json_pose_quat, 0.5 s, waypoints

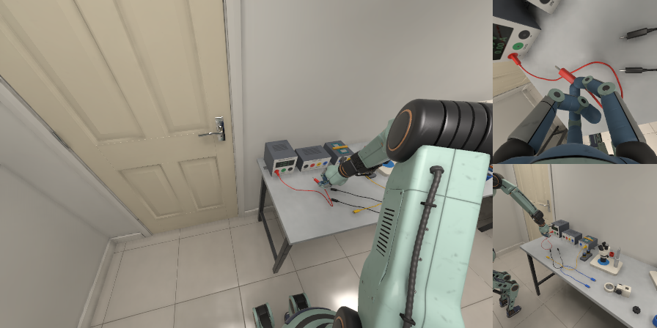R 471 -276 872, 40 14 -91, -86 -28 -42, 11, tips 0 27 98, 6 3 146, -6 3 146. Base. Camera 54 192 1498, 70 -16 -70, -22 -98 0
{"arm": {"position": [0.471, -0.276, 0.872], "rotation": [0.176, -0.792, 0.572, -0.123], "gripper": 0.011, "thumb": [0.000, 0.027, 0.098], "index": [0.006, 0.003, 0.146], "middle": [-0.006, 0.003, 0.146]}, "base": [0.000, 0.000, 0.000]}

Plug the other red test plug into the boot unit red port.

{"arm": {"position": [0.555, -0.346, 0.827], "rotation": [0.156, -0.689, 0.690, -0.155], "gripper": 0.008, "index": [-0.004, 0.002, 0.140], "middle": [0.003, 0.003, 0.142]}}
